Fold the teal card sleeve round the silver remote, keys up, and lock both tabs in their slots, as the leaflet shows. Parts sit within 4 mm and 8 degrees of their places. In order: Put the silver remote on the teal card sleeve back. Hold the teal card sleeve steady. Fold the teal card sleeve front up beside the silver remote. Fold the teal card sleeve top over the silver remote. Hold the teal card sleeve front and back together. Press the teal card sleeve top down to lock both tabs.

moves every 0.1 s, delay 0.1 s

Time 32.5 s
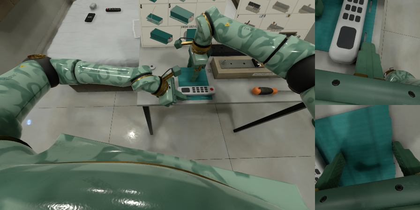C565 R542609342500600495495505600080e588546289 L532608307577564503503501400000e418565307

R501501497
R500499496
R500498497
R500497497
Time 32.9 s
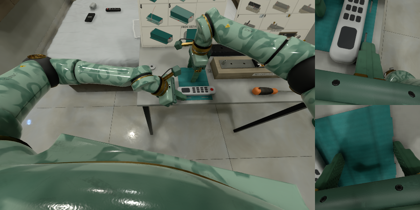C565 R542609341500600496495504600082e589546289 L532608307577564503503501400000e418565307

R500495497
R500494496
R500493496
R499492496
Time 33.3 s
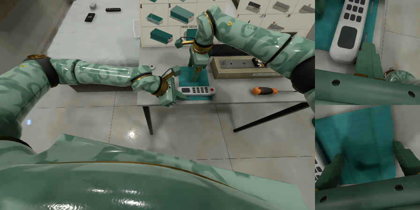C565 R542606341500600496495504600082e590545289 L532608307577564503503501400000e418565307

R499491496
R499491495
R499491494
R499490493
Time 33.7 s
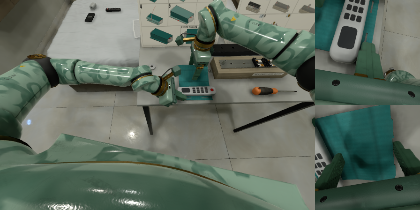C565 R542602340500600496495504600082e591543288 L532608307577564503503501400000e418565307

R499489491
R500488490
R500488489
R500489488
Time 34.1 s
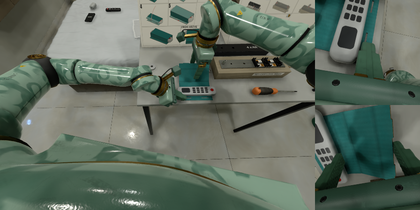C565 R543597337500600497495503600082e594540288 L532608307577564503503501400000e418565307

R500491487
R501491488499500503500
R501493487499500506500
R501496486499501508500
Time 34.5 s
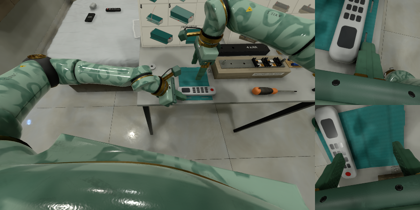C565 R543594332496600495495505600080e598539286 L532608307577564503503501400000e418565307

R501498485499501509500
R501501485498500509500
R501503485496500510500
R501505486492501509500e509514491
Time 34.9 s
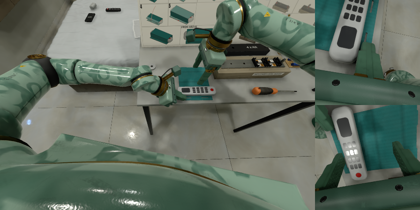C565 R543593325483598493495506600080e606543280 L532608307577564503503501400000e418565307

R501505488488501507500e502511496
R501503494491501504500
hold
hold
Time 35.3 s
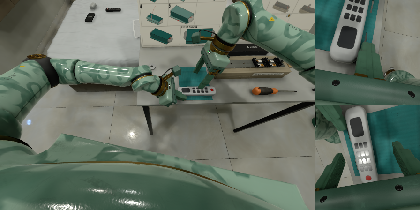C565 R543594322477596482496517598080e606546279 L532608307576564503503501400000e418565307

hold
R500501501
R500502501
R501503502
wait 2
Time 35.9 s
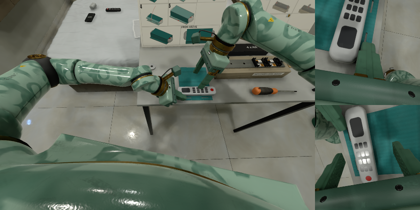C565 R543595322477596482496517598080e606546279 L532608307576564503503501400000e418565307

hold
R500502508498499498500
R499504517497499495500
R498506528496499491500
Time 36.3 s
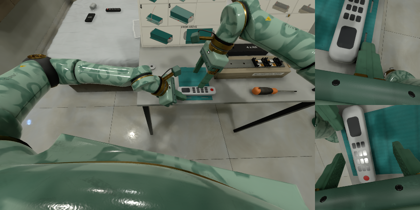C565 R543596325480596480495519598080e602545282 L532608307576564503503501400000e418565307

R498507534495499489500
R498508538494498488500
R498510536494498488500
R498515526495499491500
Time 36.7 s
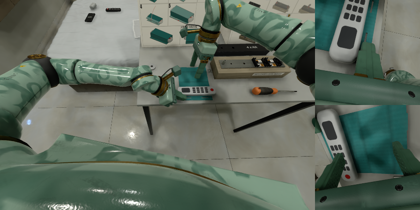C565 R542599339496596472497528596080e581539293 L532608307576564503503501400000e418565307

R499519515496499494500
R501519506
R501515501499500499500
R501508500
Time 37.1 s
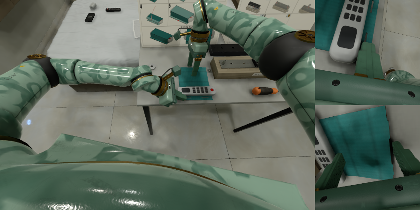C565 R542606343501595467498533595080e568541295 L532608307576564503503501400000e418565307

hold
R500502501
hold
R500502500
R501504499503500500500
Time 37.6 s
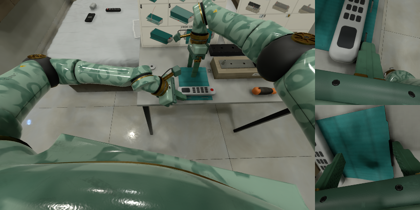C565 R542606343501595468498532595080e569541295 L532608307576564503503501400000e418565307

R500505496507500500500
R500504495
R500502495
R500499497497500500500
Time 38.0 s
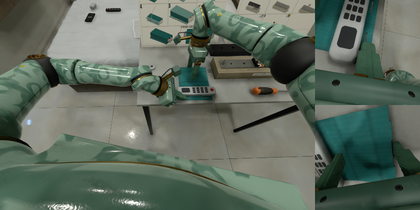C565 R542607341501597475498525597081e577542293 L532608307576564503503501400000e418565307

R500497498495500500500
R500495498493500500500
R500494498493500500500
R500493498494500500500
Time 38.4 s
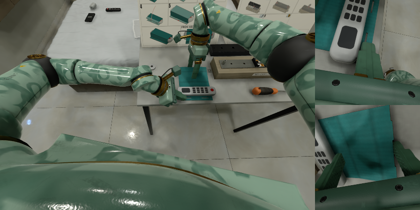C565 R542605341501595468498532595081e572540294 L532608307577564503503501400000e418565307

R500492497496500501500
R500492496
R500493496
R500493495500500500500
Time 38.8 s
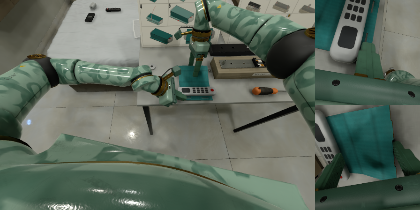C565 R542602340501594466498534594081e572539294 L532608307577564503503501400000e418565307

R500493494502500500500
R501493493505499500500
R501493492507499500500
R501493492510500501500
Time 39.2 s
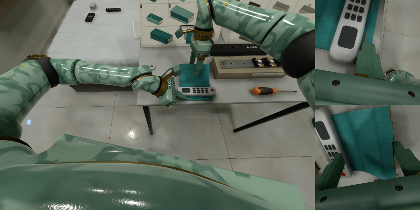C565 R543599338501596473498527596081e581537293 L532608307577564503503501400000e418565307

R501493491512500501500
R502493490513500501500
R502492488511500501500e528505488
R502493487507501503500
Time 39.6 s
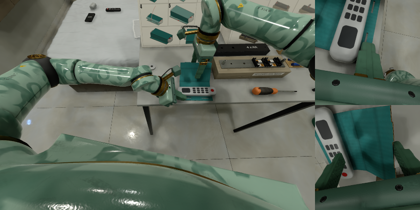C565 R543595335500600492497508600081e594538288 L532608307577564503503501400000e418565307

R501495486503501506500
R501497485500500508500
R501499483499500509500
R501502483498501510500
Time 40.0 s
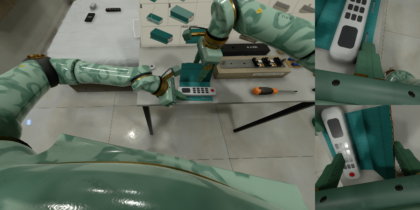C565 R543593328490599495497504600080e603541283 L532608307577564503503501400000e418565307

R501503484496501510500
R501504486492501509500
R501505488489501507500
R501504493491500504500
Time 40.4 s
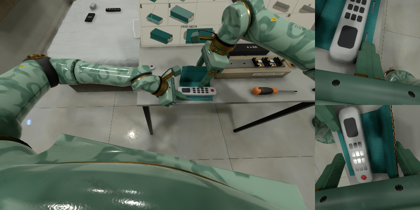C565 R543594322477596486498513599080e607545279 L532608307576564503503501400000e418565307

hold
R500501500
hold
R500502501499500501500
R501506501494502503500
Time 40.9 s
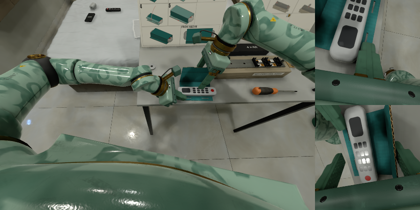C565 R544595322476596483498517599080e607545279 L532608307576564503503501400000e418565307

R502511500489503505500
R502513500487503505500
R501511500489502503500
R500505498493501501500
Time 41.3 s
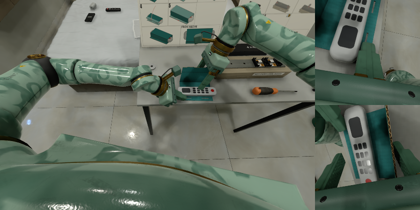C565 R544599322470591471500530595081e604548280 L532608307576564503503501400000e418565307

R500499496
R500496495
R500496494
R500495492500500501500
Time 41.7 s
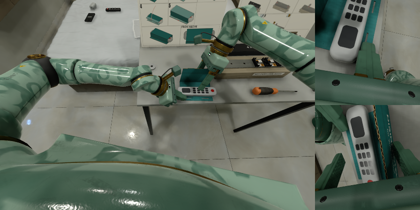C565 R544598320469590468500534594081e604547280 L532608307576564503503501400000e418565307

R500495491500500502500
R500496490499501503500
R500497489499501503500
R500498488
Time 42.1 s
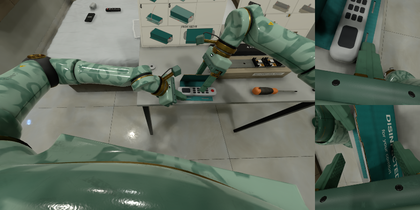C565 R544596317466589468500534594081e608548277 L532608307576564503503501400000e418565307

R501499488499500502500
R501501489499501502500
R501503489499501502500
hold
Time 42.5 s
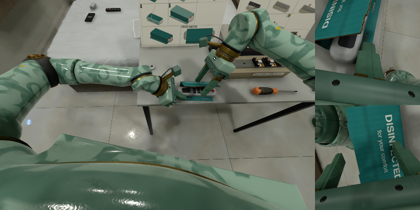C565 R544596312464588469500534594080e611550274 L532608307577564503503501400000e418565307

hold
R500501500
hold
R500501500500500501500
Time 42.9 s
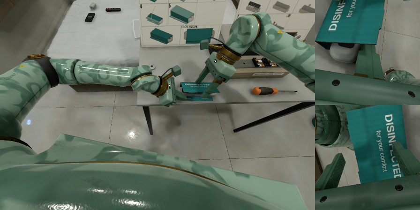C565 R544596311463587468500534594080e612550273 L532608307576564503503501400000e418565307

R500502498500501501500
R501503495
R501504493500501501500
R501504494501502504500 L499513500
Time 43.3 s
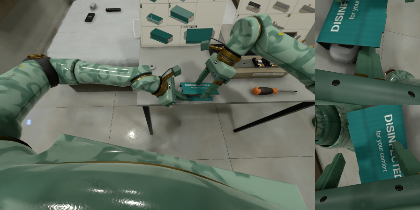C565 R544597309462587469500533594080e613551271 L532608307576564503503501400000e418565307

R501504496503503507500 L498505499498503504500
R501503498504503509500 L496498499499506504500
R501504499505503509500 L490494498
R501505499506502508500 L484491497
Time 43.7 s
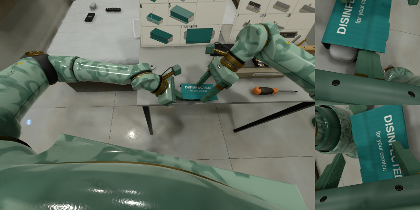C565 R544597307452584475500529596080e617556264 L530607306575566499498500400000e416561308

R501506499507502507500 L481487498500500503500
R501506500507502506500e506512483 L484483502500500505535
R501506500507502503500 L493480507500500507500
R501506500507501501500 L501480512500500507540
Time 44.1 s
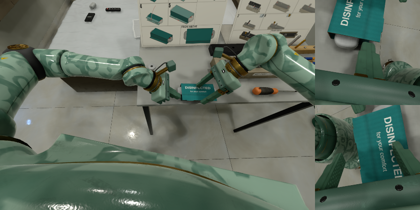C565 R544599307443581485500519598080e620560258 L523601307571570499498501400020e412554309

R500507500507500500500 L509484516500501507540
R500507500506500500500 L515489517499500506540e523481514
R500505500504500499500 L518496513500500504520
L518501510
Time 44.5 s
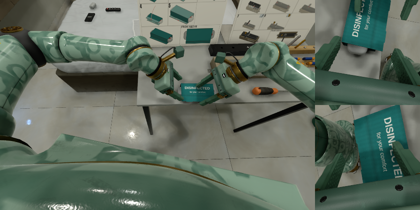C565 R544601307442581493500509600080e622561255 L528595313565576498498500400093e421547315

L514504505500500500500
L509505503
L504503501
hold
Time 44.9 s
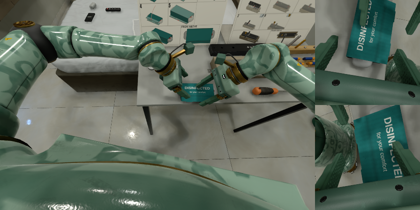C565 R544601307443582494500508600080e622561255 L533597315564577498497500400093e425548315

hold
hold
L502506499500500500490
R500503499 L505512498
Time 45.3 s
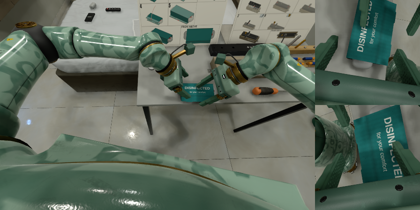C565 R544601307443582494500508600080e622561255 L533598315564576498497500400092e426549315

L505515498
L504515499
L502512500
L501510499
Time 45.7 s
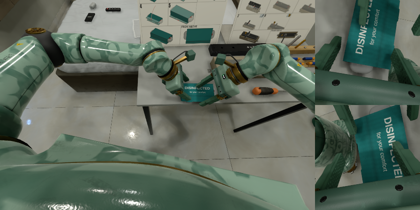C565 R544601307443582494500507600080e622561255 L535604314564577498497500400083e428552315

L500508499
R500503500 L500508498
L500508498
L500507497
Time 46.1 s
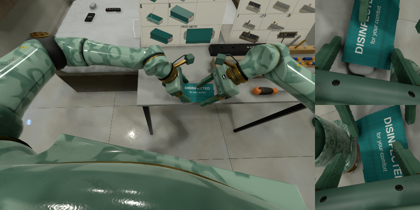C565 R544601307443582494500507600080e622561255 L535606314565576498497499400084e428554314

L500504498
L499502497
R500502500
L500499501501500500495
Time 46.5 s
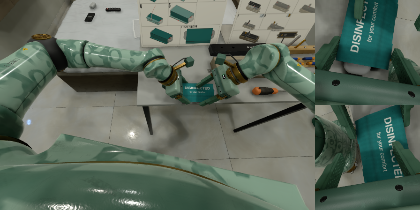C565 R544601307443582494500507600080e622561255 L535607313565576498497500400084e428555314

R500500499 L500499502
R500499499 L500499503500500500490
L500499504
L500499504
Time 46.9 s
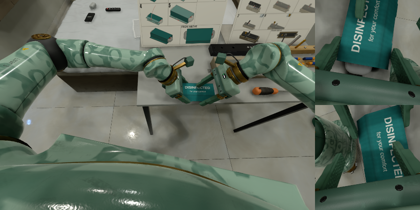C565 R544600307443582494500507600080e622561255 L535607314564576498497500400078e428555314

R500502499
hold
hold
L500499501500500500492
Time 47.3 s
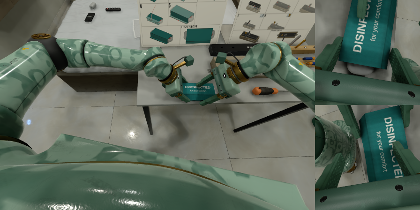C565 R544600307443582494500507600081e622561255 L535607314564576498497500400077e428555314

hold
R500503498
hold
hold
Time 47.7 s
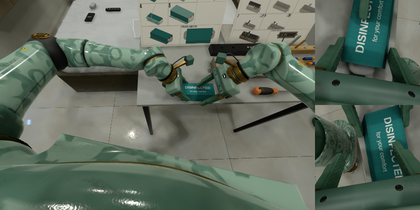C565 R544601307443582494500508600080e622561255 L535607314564576498497499400070e428554314

R500503499 L500499499
R500504499
L500499499501500500500
hold
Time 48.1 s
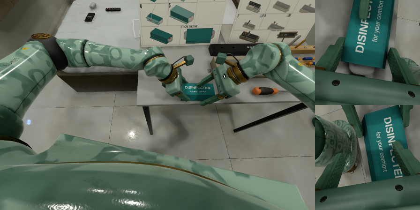C565 R544601307443582494500507600080e622561255 L535607314564576498497500400070e428555314

hold
L500499500500500500495
L500499501500500500492
L500499502
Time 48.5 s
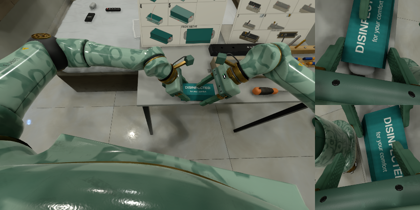C565 R544601307442582494500507600079e622561255 L535607315564577498497499400066e428555314

L500499502501500500493
L500499503
R500505500499501500500
R500507500503501500500
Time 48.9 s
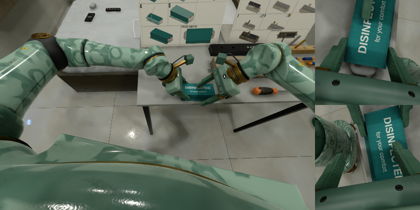C565 R544601307442581495500507600079e622561254 L535607315564577497497499400062e428554314

R500510499507500499500
R500511499508500499500
R500511499506500499500
hold
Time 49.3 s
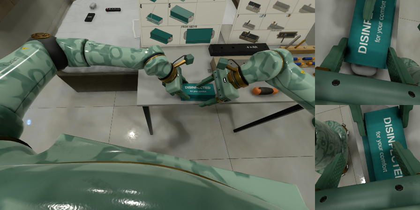C565 R544602307442581506500493600080e624562250 L535607315564577498497499400062e428554315

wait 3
L500499501
L500499502
hold
hold
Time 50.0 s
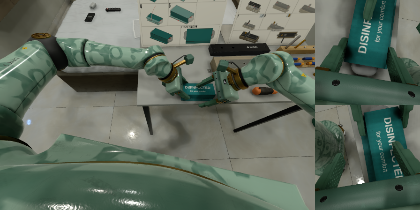C565 R544602307442581507500492600080e624562250 L535607316564577498497500400062e428554315

hold
L500499501501500500519
hold
hold
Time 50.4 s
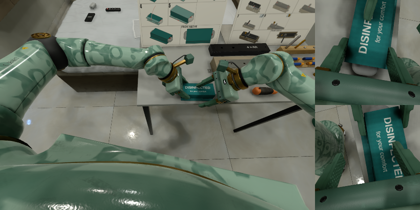C565 R544602307442581506500492600080e624562250 L535607316564576498497500400080e428554315

hold
L500499500
R500502499 L499491500
R500497499 L497481500
R501486499 L494470500
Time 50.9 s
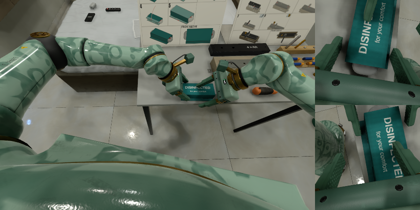C565 R544602307442581506500493600080e624562250 L535604316564577498497500400080e427552315

R503474499 L490462500
R510463499 L484458500
R515458498 L481458500
R516463498500500500500 L483466500499500500500
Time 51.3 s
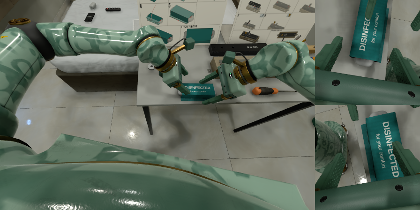C565 R547591307443582505501495600080e627555250 L530589316564577499497501400080e421543315

R513473499 L488476499
R507486500 L494488500
hold
hold
